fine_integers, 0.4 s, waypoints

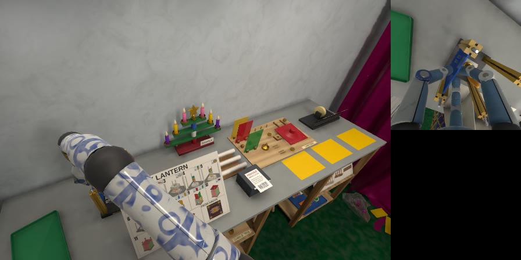R 633 284 173, 14 5 -99, -1 -100 -6, 13, tips 0 -15 147, 12 8 146, -12 7 146. Base. Camera 16 113 858, 68 -34 -65, -45 -89 0
63253,28368,17293,-30797,266,-2120,1326,0,-1548,14659,1175,797,14602,-1210,747,14573,0,0,0

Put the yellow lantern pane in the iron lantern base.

63266,28162,19578,-30800,398,-2124,1689,0,-1667,14691,1375,797,14702,-1389,801,14595,2,38,0
